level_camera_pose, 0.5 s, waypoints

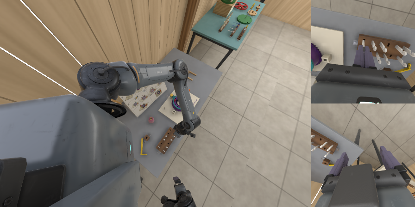R 126 734 -234, 0 100 0, 17 0 -98, 94. L 170 845 96, 0 100 -1, -60 0 -80, 5. Base. Head 80 68. Camera 954, 0 93 37, 100 0 0
R532684191500600500517500402094 L543711274500600499440500420005 B500500500 E500500

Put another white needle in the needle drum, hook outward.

L554696302500600499474500403000
